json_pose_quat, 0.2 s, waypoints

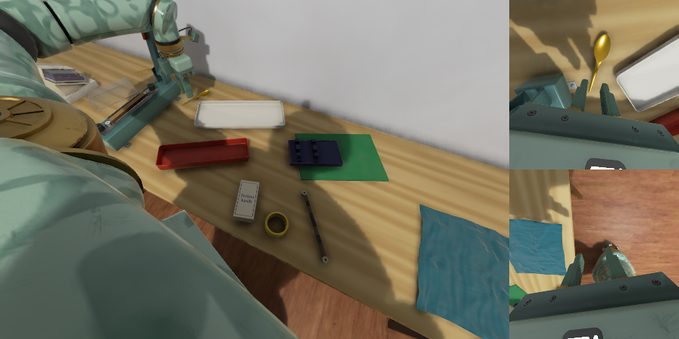R 402 -416 175, -1 0 -100, -81 -58 0, 40. L 461 592 43, -1 -1 -100, -4 -100 1, 24. Base. Camera 254 49 421, 36 37 -86, 72 -69 0
{"right": {"position": [0.402, -0.416, 0.175], "rotation": [0.000, 0.889, -0.457, -0.004], "gripper": 0.040}, "left": {"position": [0.461, 0.592, 0.043], "rotation": [0.006, 1.000, -0.021, -0.007], "gripper": 0.024}, "base": [0.000, 0.000, 0.000]}

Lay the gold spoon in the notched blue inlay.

{"left": {"position": [0.460, 0.593, 0.040], "rotation": [0.004, 1.000, -0.020, -0.007]}}
